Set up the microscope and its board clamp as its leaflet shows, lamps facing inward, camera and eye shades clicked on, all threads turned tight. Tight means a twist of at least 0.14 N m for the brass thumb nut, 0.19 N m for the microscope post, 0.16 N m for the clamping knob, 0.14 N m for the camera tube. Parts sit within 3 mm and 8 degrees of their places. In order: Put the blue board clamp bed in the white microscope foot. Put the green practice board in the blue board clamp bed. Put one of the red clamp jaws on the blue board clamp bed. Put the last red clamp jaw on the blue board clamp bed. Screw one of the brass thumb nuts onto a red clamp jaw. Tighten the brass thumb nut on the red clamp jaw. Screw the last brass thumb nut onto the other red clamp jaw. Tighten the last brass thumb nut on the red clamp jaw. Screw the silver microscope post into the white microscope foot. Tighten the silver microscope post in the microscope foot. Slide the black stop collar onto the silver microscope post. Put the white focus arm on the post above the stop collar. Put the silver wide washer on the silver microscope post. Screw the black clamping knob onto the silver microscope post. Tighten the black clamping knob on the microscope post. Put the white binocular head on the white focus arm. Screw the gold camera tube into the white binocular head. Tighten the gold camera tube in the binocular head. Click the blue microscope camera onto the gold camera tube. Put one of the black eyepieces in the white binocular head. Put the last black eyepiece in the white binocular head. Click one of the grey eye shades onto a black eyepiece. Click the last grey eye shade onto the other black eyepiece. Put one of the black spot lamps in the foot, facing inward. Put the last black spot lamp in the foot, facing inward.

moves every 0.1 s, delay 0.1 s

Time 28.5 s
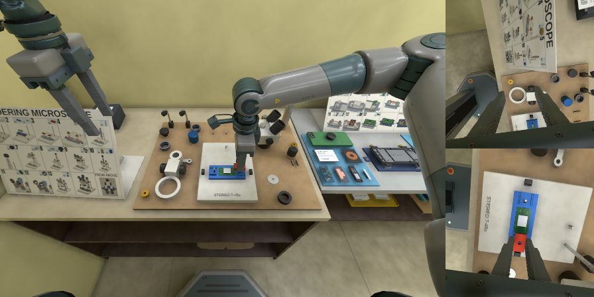C548 R516625337500600500501500600024e598537331 L427571331501600500501500600063e355525290 E500548

R501507499
R501507499
R501507499
R501508499
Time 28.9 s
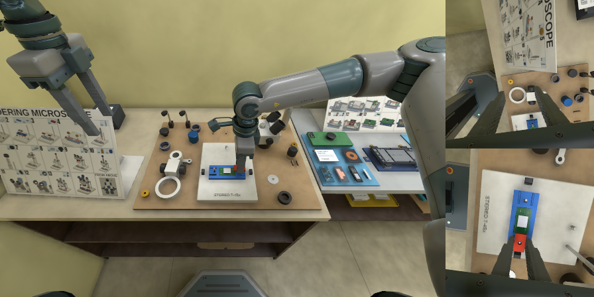C548 R516627338500600500501500600024e598539331 L427571331501600500501500600063e355525290 E500548

R501508499
R501507499
R501507499
R501506499
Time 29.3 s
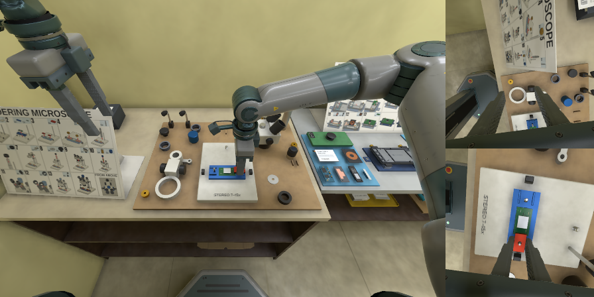C548 R516629337500600500501500600024e598541332 L427571331501600500501500600063e355525290 E500548

R501505499
hold
hold
hold
R501501499500500500510
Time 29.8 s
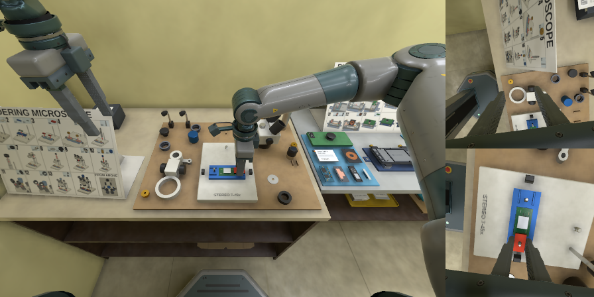C548 R516630338500600500501500600024e598541332 L427571331501600500501500600063e355525291 E500548

R500498500500500500508
R498487503500497500500
R493476508500493500500
R482475520500487500500
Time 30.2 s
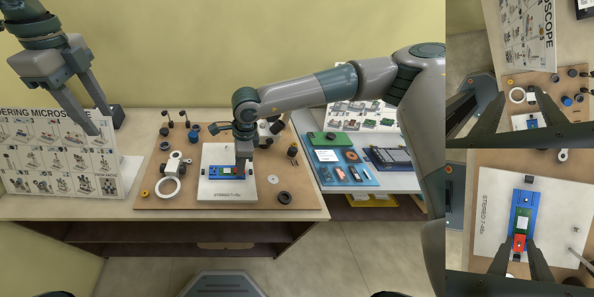C548 R515628338500600499498501600032e597540332 L427571331501600500501500600063e355525290 E500548

R471481533500482500500e468491509
R466490546500478500500
R467495555501476500500
R475498561501475500500
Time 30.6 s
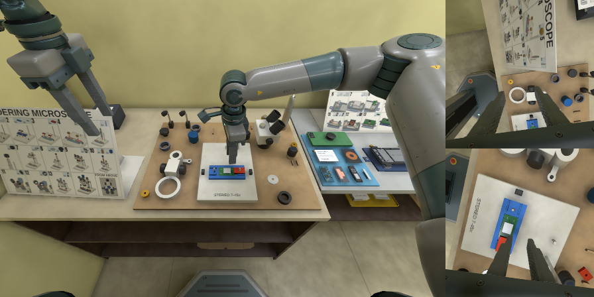C548 R505623353501600499474501597032e587538335 L427571331501600500501500600063e355525290 E500548

R485499565501475501500
R496499567501475501500
R504499568501475501500
R513500567501474500500
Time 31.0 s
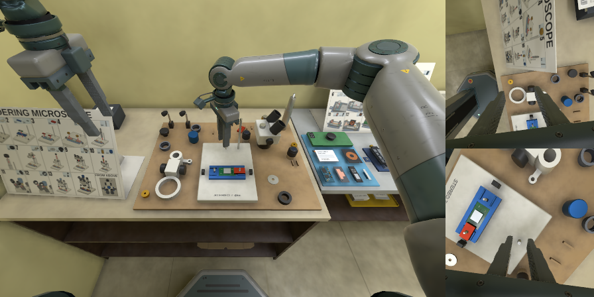C548 R502623371500600499452501588032e579542337 L427571331501600500501500600063e355525290 E500548

R522501565501474500500
R533502560502474500500
R542504554502475500500
R547507546502476500500
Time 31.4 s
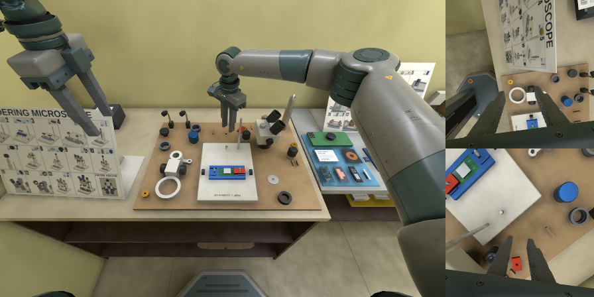C548 R510624391500600499430501571032e576546338 L427571331501600500501500600063e355525290 E500548

R546511538501478500500
R535518526501482500500
R523522515501487500500
R512518507
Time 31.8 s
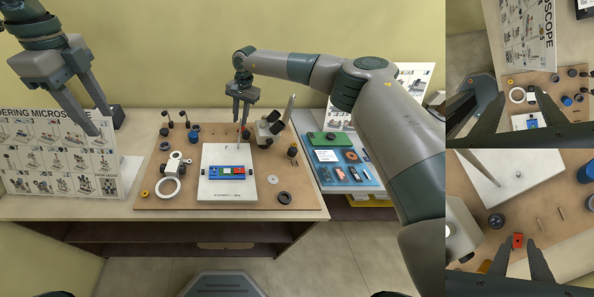C548 R522629401500600499416500555032e578550337 L427571331501600500501500600063e355525290 E500548

hold
hold
hold
hold
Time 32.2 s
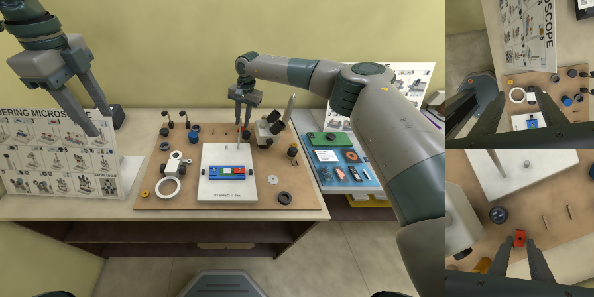C548 R523632402500600500415500552032e579552337 L427571331501600500501500600063e355525290 E500548

R500507499500500500504
R500514499
R500519499
R501518499
R501513499
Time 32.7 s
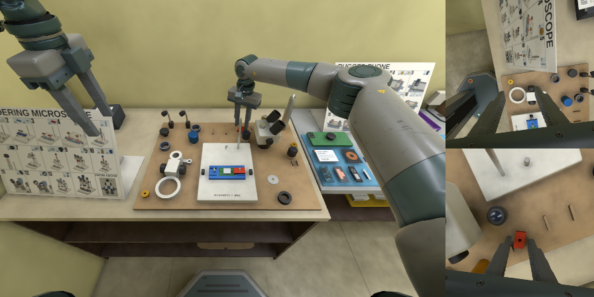C548 R523636402500600500415500552036e578555338 L427571331501600500501500600063e355525290 E500548

hold
hold
hold
hold
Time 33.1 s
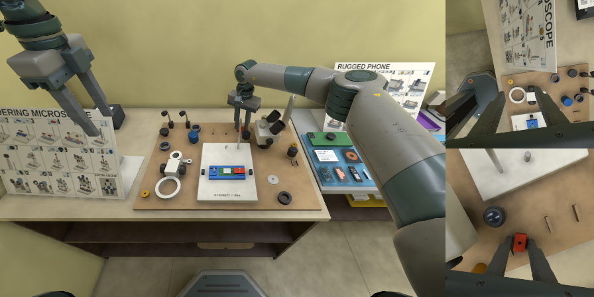C548 R523638402500600500415500552036e578556338 L427571331501600500501500600063e355525290 E500548

R501499499500500500481
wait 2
R501497499
R500487499
R498474498500502500500
R488462494500507500500
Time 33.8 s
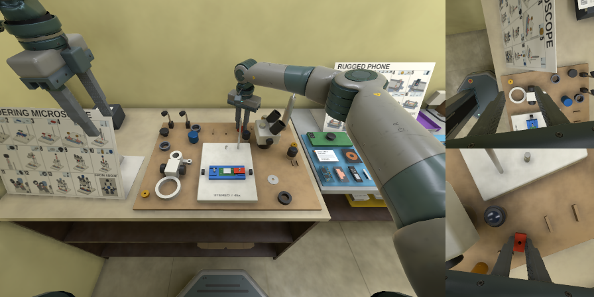C548 R523636402500600500415500552024e578554338 L427571331501600500501500600063e355525290 E500548

R476456489500514500500e485474502
R460459482500519500492e476473502
R450464476500522500500e471476502
R446472468500523500500
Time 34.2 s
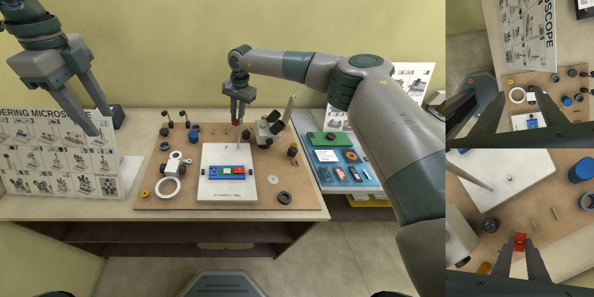C548 R513623398501600500425500566024e573546338 L427571331501600500501500600063e355525290 E500548

R448478460500523500500
R453484451500523501500
R459489444500523501500
R465493439500523501500
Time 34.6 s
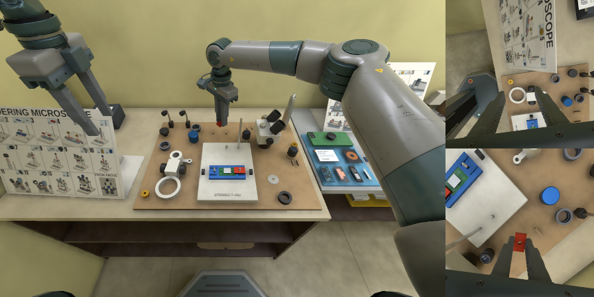C548 R497617385501600501444500583024e568540338 L427570331501600500501500600063e355524290 E500548

R471497435499524501500
R479498432499524501500
R487499430499524501500
R498499429499523500500
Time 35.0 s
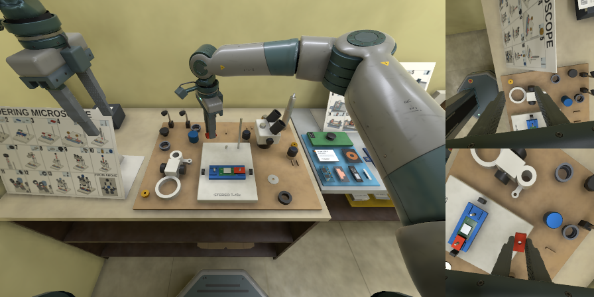C548 R489617364500600501467499594024e569536337 L427570331501600500501500600063e355525290 E500548

R507500429499523500500e514488497
R514502435499522500500e519488496
R517507443499520500500
R515514458499516500500
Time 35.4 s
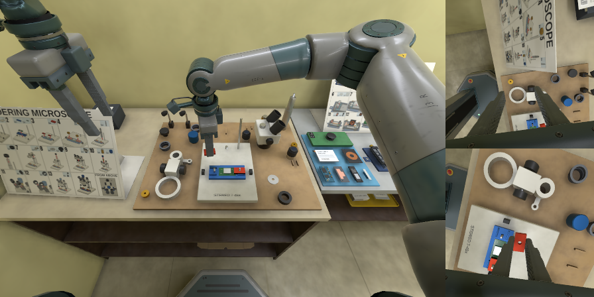C548 R491617344500600501490499599024e574532336 L427571331501600500501500600063e355525290 E500548

R511519473499512500500
R506516487
hold
hold
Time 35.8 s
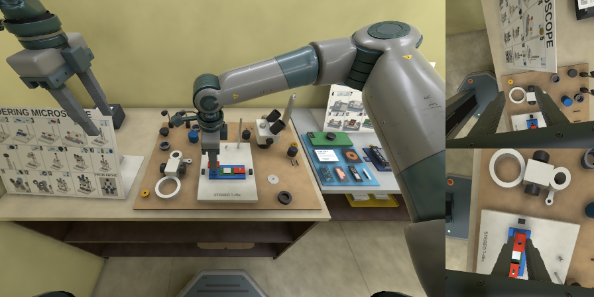C548 R493622338501600500500500600024e575534336 L427570331501600500501500600063e355525290 E500548

R501500498
hold
hold
hold
R501501499
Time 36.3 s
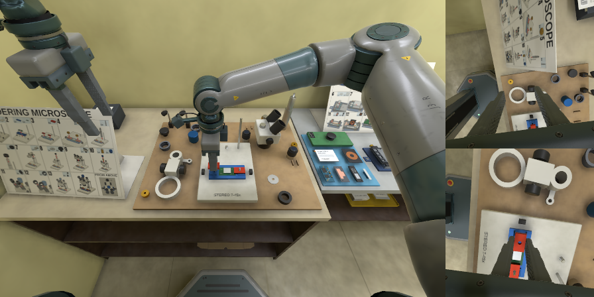C548 R493623338501600500500500600024e576534337 L427570331501600500501500600063e355525290 E500548

R502502499
R502504499
R502505499
R501507499
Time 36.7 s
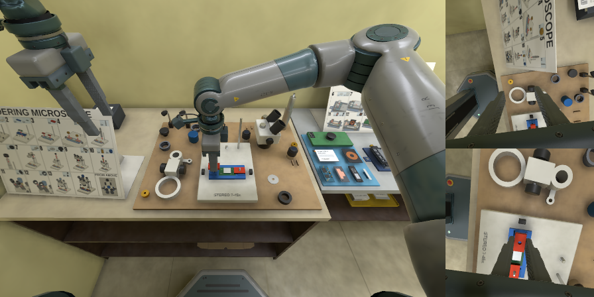C548 R494624338501600500500500600024e576535337 L427570331501600500501500600063e355525290 E500548

R501507499
R501507499
R501507499
R501507499
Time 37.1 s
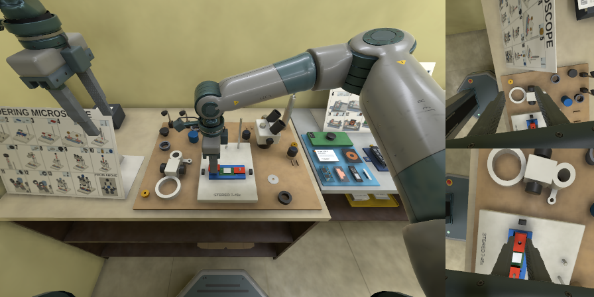C548 R494627338501600500500500600024e576537337 L427570331501600500501500600063e355525290 E500548

R501507499
R501507499
R501507499
R500507499
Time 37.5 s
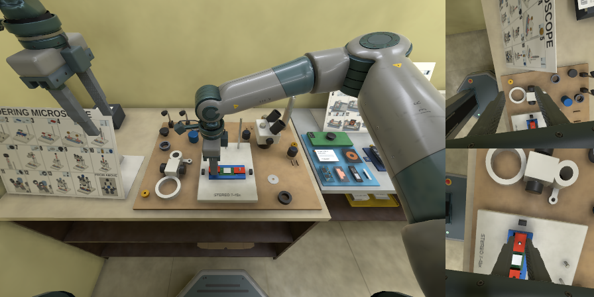C548 R494629338501600500500500600024e575538337 L427570331501600500501500600063e355525290 E500548

R500506499
hold
R501502499
hold
hold
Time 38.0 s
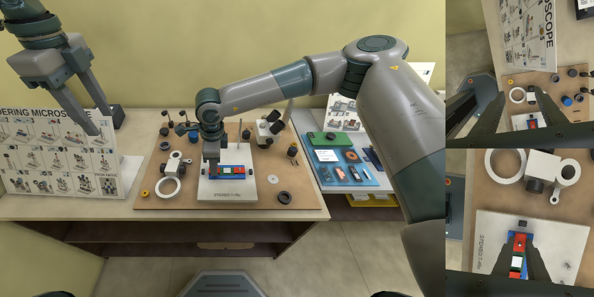C548 R494630338500600500500500600024e575539338 L427571331501600500501500600063e355525291 E500548

R501501499500500500510 L502511496500495500479
R501498499500500500508 L504524492500490500500
R503486499 L507540488500484500500
R508473499 L509551486500480500500
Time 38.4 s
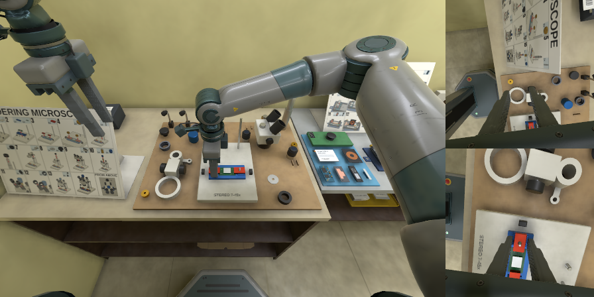C548 R494630337501600500500500600032e575539337 L427576330501600500492500600042e354527290 E500548

R521463498 L510557485500477500500e496520502
R537460496 L511561484500475500500e496522503
R550460496 L512562483500475500500e498522505
R558461495 L512562483500475500500e500524507
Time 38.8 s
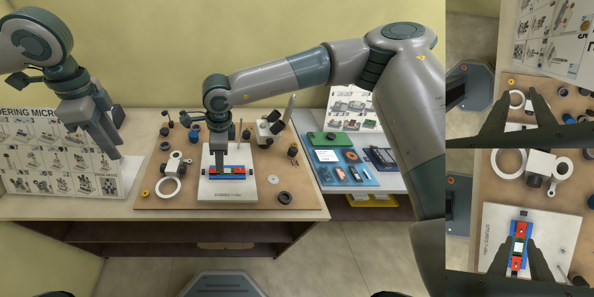C548 R503618337500600500500500600032e585532334 L430595325500600500467500594042e353534291 E500548

R561462495 L512562484500475500500e501527509
R562462494 L511562484500476500500e502529510
R562462494 L510560486500477499500e503527509
R562462494 L509556487500478499500e504527509
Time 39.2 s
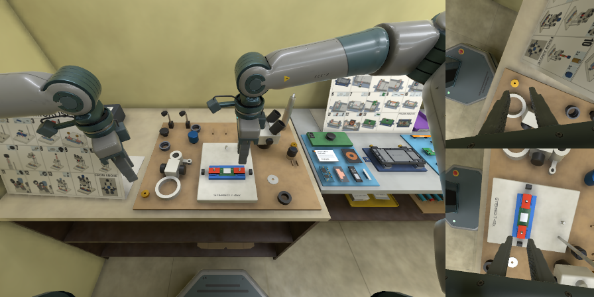C548 R523605335500600500500500600032e604525326 L434618320500600500441500581042e354542294 E500548

R563463494 L507548491500482499500
R563462494e556487460 L505538494500486500500
R563462494e553489458 L502524497
R562462494e551491456 L501512498
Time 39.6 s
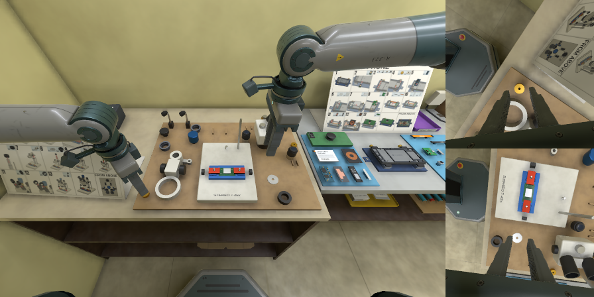C548 R540595334500600500500500600032e623521313 L435629319500600500430500572042e354549296 E500548

R562463494e549495455
R562463494e545498455
R562463494e542500455
R562463494e538502456
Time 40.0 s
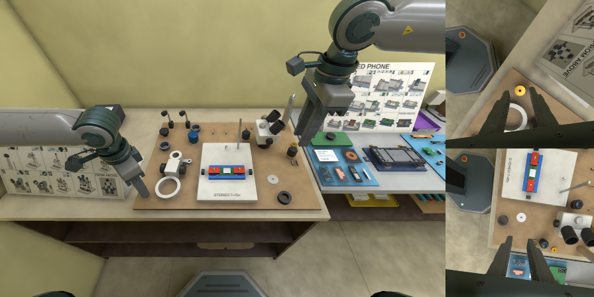C548 R559584333500600500500500600032e638520299 L435630319500600500430500571042e354549296 E500548

R558465495e533502459
R553468495
R544473496
R534478497
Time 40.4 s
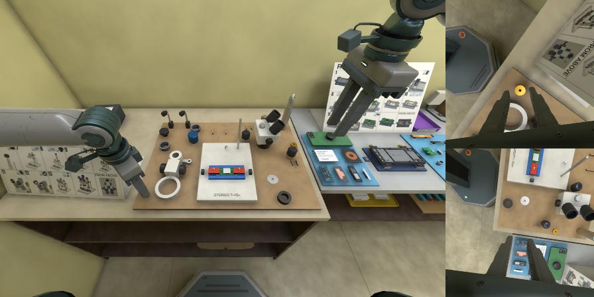C548 R578573331500600500500500600032e647521286 L435630319500600500430500571042e354549296 E500548

R522486498
hold
hold
hold
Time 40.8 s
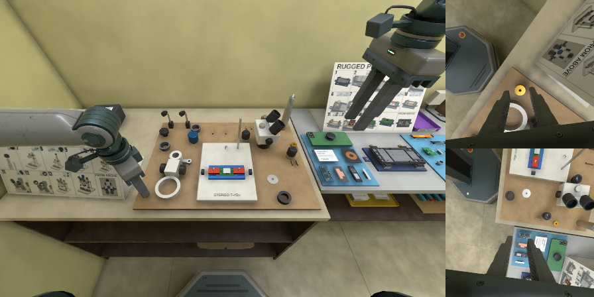C548 R582570331500600500500500600032e649521283 L435630319500600500430500571042e354549296 E500548

hold
hold
hold
hold
L501500499
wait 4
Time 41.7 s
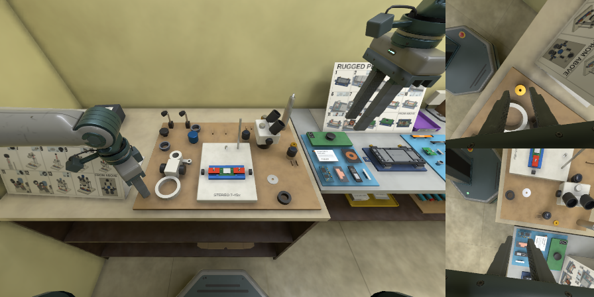C548 R582570331500600500500500600032e649521283 L435630319500600500430500571042e354549296 E500548

L500508500
L499517500
L499523500
L499522499
L500515499
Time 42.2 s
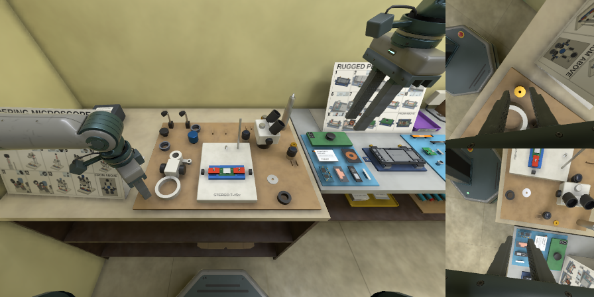C548 R582570331500600500500500600032e649521283 L435636319500600500430500571042e355553297 E500548

hold
hold
hold
hold
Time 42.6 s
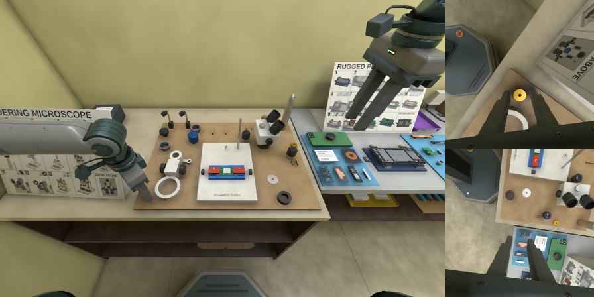C548 R582570331500600500500500600032e649521283 L435638319500600500430500571042e355554297 E500548

L500499499500500500473
hold
hold
L500497499
L502487500500497500500
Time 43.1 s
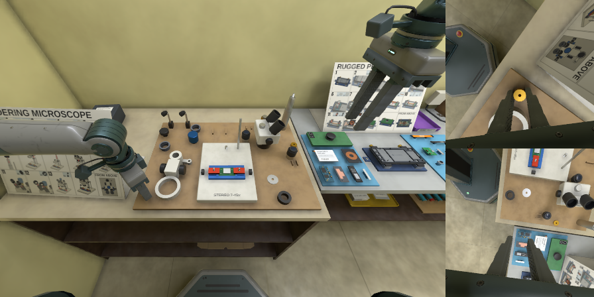C548 R582570331500600500500500600032e649521283 L435638319500600500430500571025e355554297 E500548

L505475501500493500500
L515466505500487500500
L527463508500482500500
L538465511500478500500e530478535
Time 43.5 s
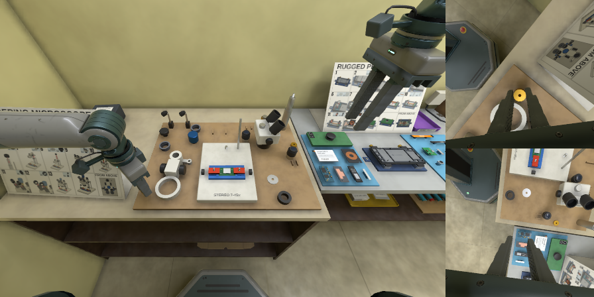C548 R582570331501600500500500600032e649521283 L440628321500600500420500561025e357550300 E500548

L544469513500476500500e539477540
L548474515500475500500e542479541
L550478516500475500500
L552482516500475500500
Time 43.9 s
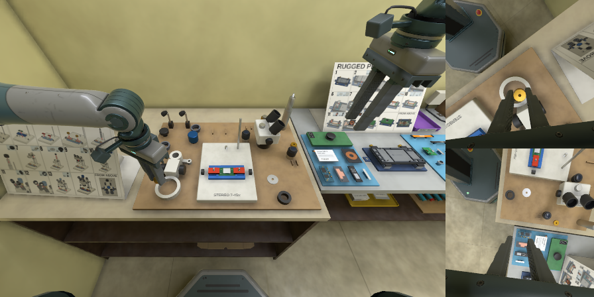C548 R582570331501600500500500600032e649521283 L453621325499600500408500540025e370543313 E500548

L553485516501476499500
L553490516501476499500
L554493517501475499500
L554496517500475499500
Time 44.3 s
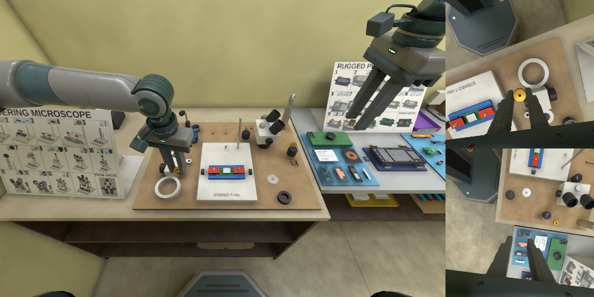C548 R582570331501600500500500600032e649521283 L471617331500600500401500511025e385540324 E500548

L554499517500475499500
L552503516500476500500
L549508515501477500500e549501521
L539513512501481500500e539505516
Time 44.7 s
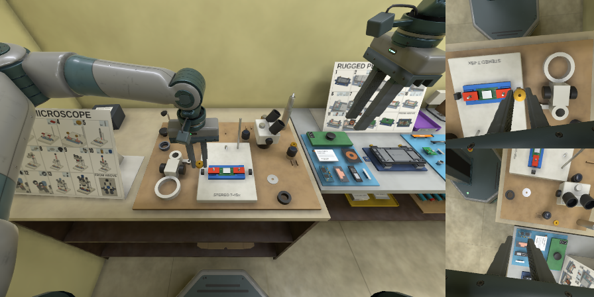C548 R582570331500600500500500600032e649521283 L486618335499600499401499488025e402540332 E500548

L527517508501485499500
L515514504501490499500
hold
hold
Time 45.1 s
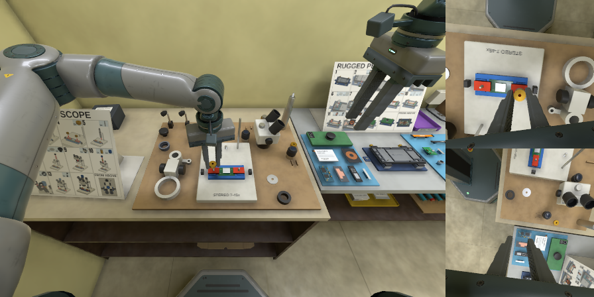C548 R582570331500600500500500600032e649521283 L493623338500600500403500474025e409542334 E500548

hold
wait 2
L499501499
L499502499
L499504499
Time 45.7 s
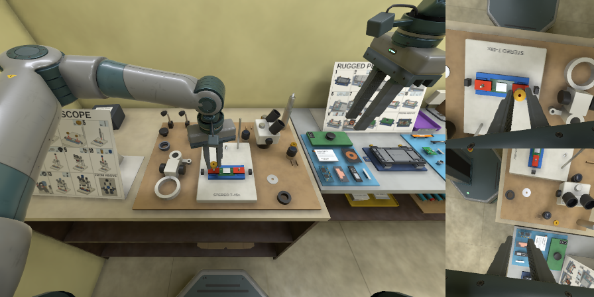C548 R582570331500600500500500600032e649521283 L493623338500600500403500474025e409543335 E500548

L500505499
L500507499
L500507499
L499507499
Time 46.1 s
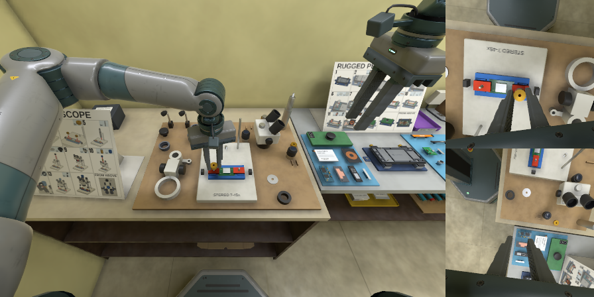C548 R582570331500600500500500600032e649521283 L493625338500600500403500474025e409544335 E500548

L499507499
L500508499
hold
L500502499
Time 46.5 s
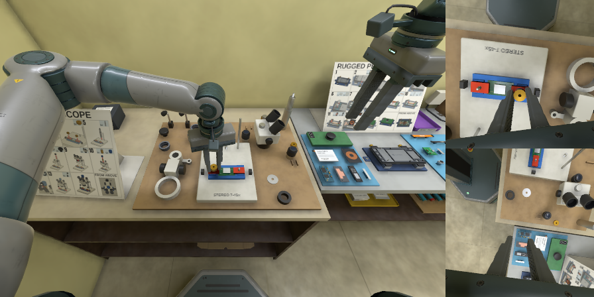C548 R582570331500600500500500600032e649521283 L493627338499600500403500474025e410545335 E500548

hold
hold
L500501499500522499500
L500500499500545499500
L500500499500565500500e499500500
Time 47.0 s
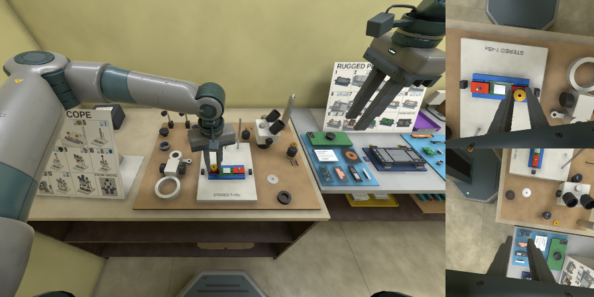C548 R582570331500600500500500600032e649521283 L493627338500600500401500483025e409545335 E500548

L500500499500572500500
L500500499500575500500
L500500499500576500500
L500500499500576500500e499501500
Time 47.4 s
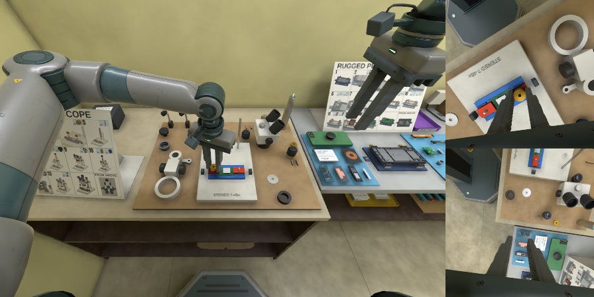C548 R582570331500600500500500600032e649521283 L493626338500600500416500555025e409545335 E500548

L500500499500576500500
L500500499500576500500
L500500499500576500500
L500500499500576500500e502502501
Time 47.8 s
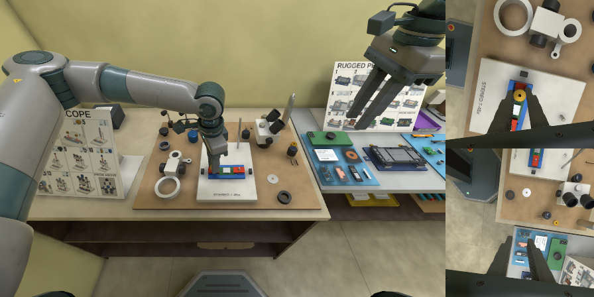C548 R582570331500600500500500600032e649521283 L493626338500600500482500598025e409545335 E500548

L500500499500576500500
L500500499500576500500
L500500499500576500500
L500500499500576500500e501502500
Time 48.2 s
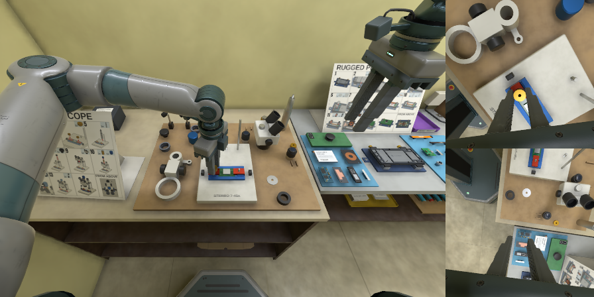C548 R582572331500600500500500600032e649522283 L493628338500600500567500574025e409548335 E500548

L500500499500576500500
L500500499500576500500
L500500499500576500500e500500500
L500500499500576500500
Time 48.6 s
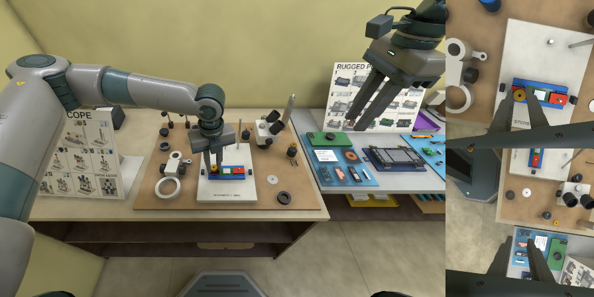C548 R582570331500600500500500600032e649521283 L493627338500600500599500512025e409547335 E500548

L500500499500576500500
L500500499500576500500
L500500499500576500500e500500500
L500500499500576500500
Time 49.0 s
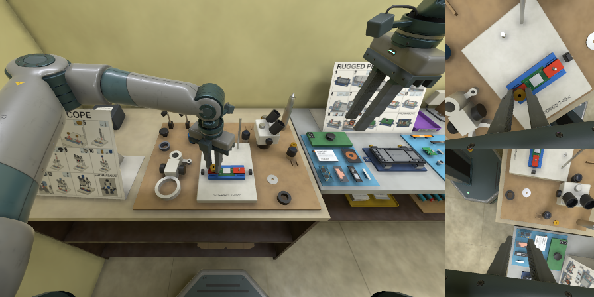C548 R582570331500600500500500600032e649521283 L493627338500600500577500436025e409547335 E500548

L500500499500572500500
L500500499500553500500
L500500499500531500500
hold
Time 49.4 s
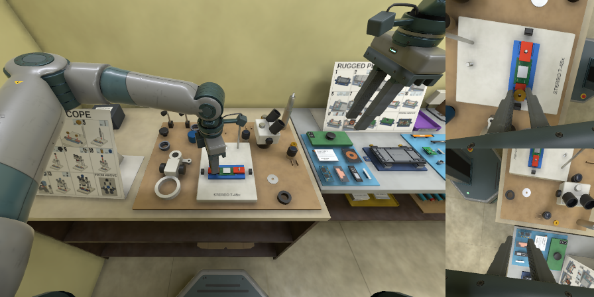C548 R582570331500600500500500600032e649521283 L493626338500600500517500401025e409546335 E500548

hold
hold
hold
L499499499
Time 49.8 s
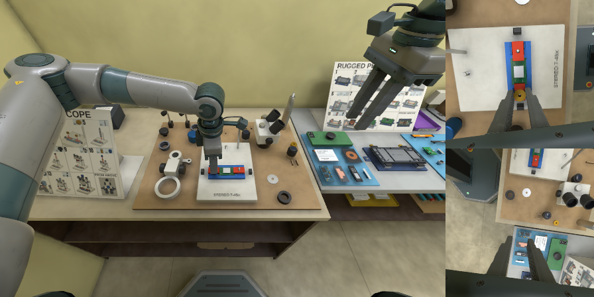C548 R582570331500600500500500600032e649521283 L493626338500600500510500401025e409546335 E500548

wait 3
L499499499500500500510
L500499499500500500507
hold
L500500499
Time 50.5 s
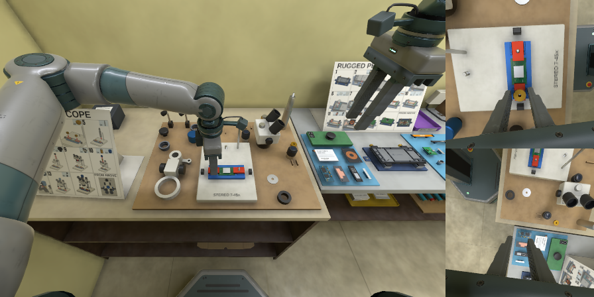C548 R582570331500600500500500600032e649521283 L493626338500600500510500401032e409546335 E500548

L500500499500498500500
L500500499500482500500
L499499499500461500500
L499499499500442500500
